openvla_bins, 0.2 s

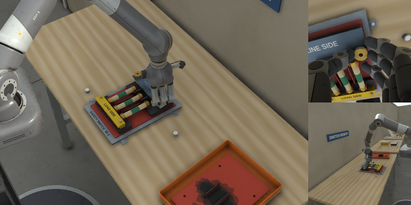R 22 -26 1800, 4 65 76, 27 72 -64, 24, tips 0 -22 175, 30 18 176, 0 25 179, -30 15 177. Base. Camera 2293, -4 -66 -75

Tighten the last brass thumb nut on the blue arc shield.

129 129 128 131 186 195 16 128 128 128 128 128 128 128 128 128 128 128 128 128 128 128
